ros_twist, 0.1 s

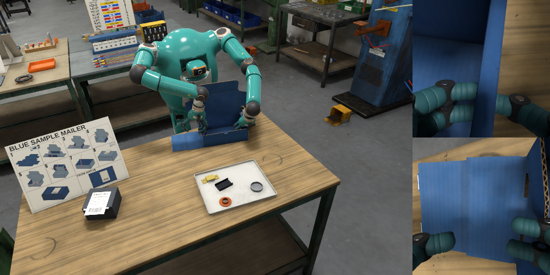R 425 -156 885, -18 -21 -96, 17 96 -23, 49, tips 0 -33 129, 12 36 133, -12 31 131. L 473 117 833, -53 7 -85, 15 99 -1, 5, tips 0 12 130, 12 -9 129, -12 -11 130. Base. Camera 1585 -541 1739, -75 29 -59, 41 91 -7

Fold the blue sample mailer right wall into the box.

right_twist: {linear: {x: 0.000, y: 0.000, z: 0.000}, angular: {x: 0.00, y: 0.00, z: 0.00}}
right_gripper: {position: 0.049}
right_thumb: {thumb_x: 0.000, thumb_y: 0.000, thumb_z: 0.000}
right_index: {index_x: 0.000, index_y: -0.011, index_z: -0.012}
right_middle: {middle_x: 0.000, middle_y: 0.000, middle_z: 0.000}
left_twist: {linear: {x: 0.000, y: 0.000, z: 0.000}, angular: {x: 0.00, y: 0.00, z: 0.00}}
left_gripper: {position: 0.000}
left_thumb: {thumb_x: 0.000, thumb_y: 0.000, thumb_z: 0.000}
left_index: {index_x: 0.000, index_y: 0.000, index_z: 0.000}
left_middle: {middle_x: 0.000, middle_y: 0.000, middle_z: 0.000}
cmd_vel: {linear: {x: 0.000, y: 0.000}, angular: {z: 0.00}}
